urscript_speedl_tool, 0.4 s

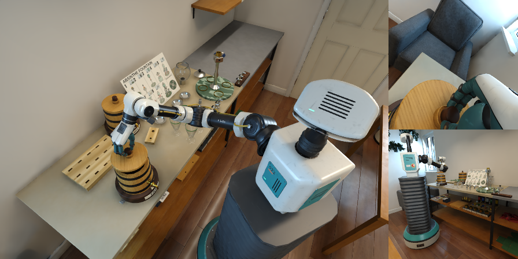R -266 769 573, 0 100 0, -58 0 -82, 19, tips 17 29 125, 20 64 125, 4 62 125, -10 40 66, -22 39 60. Base. Camera 1857, 2 74 68, 100 -3 0

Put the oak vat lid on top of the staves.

speedl(in_tool([-0.002, -0.003, 0.018, 0.00, 0.00, 0.00]), a=5)
rq_move(243)
set_thumb([0.000, 0.000, 0.000])
set_index([0.000, 0.000, 0.000])
set_middle([0.000, 0.000, 0.000])
set_ring([0.000, 0.000, 0.000])
set_little([0.000, 0.000, 0.000])
set_base([0.000, 0.000, 0.000])
